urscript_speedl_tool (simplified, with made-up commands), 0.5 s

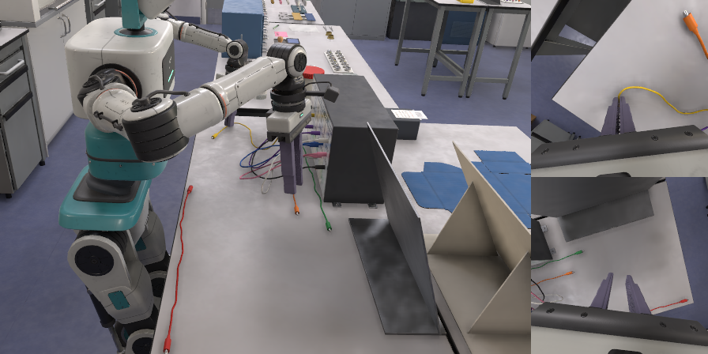R 87 521 919, 13 99 -5, -39 0 -92, 30. L -90 712 1673, -8 99 -11, 82 0 -58, 3. Base. Camera 1593, 3 48 87, 100 -5 0

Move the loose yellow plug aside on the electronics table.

right: speedl(in_tool([0.000, 0.000, 0.000, 0.00, 0.00, 0.00]), a=5)
right: rq_move(196)
left: speedl(in_tool([0.001, -0.001, 0.000, 0.00, 0.00, 0.00]), a=5)
left: rq_move(213)
set_base([0.000, 0.000, 0.000])
